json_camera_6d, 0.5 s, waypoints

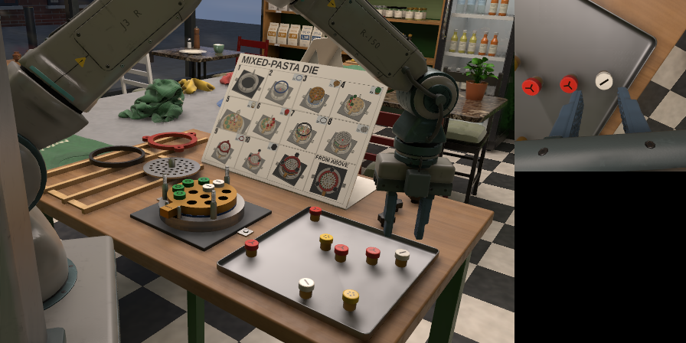R 237 94 787, -4 93 36, 99 7 -8, 38. Base. Camera 437, 3 -93 -36
{"arm": {"position": [0.237, 0.094, 0.787], "rotation": [0.103, -0.357, 0.928, 0.994, 0.073, -0.082], "gripper": 0.038}, "base": [0.000, 0.000, 0.000]}

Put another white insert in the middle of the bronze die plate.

{"arm": {"position": [0.244, 0.101, 0.786], "rotation": [0.102, -0.358, 0.928, 0.994, 0.065, -0.084], "gripper": 0.038}, "base": [0.000, 0.000, 0.000]}
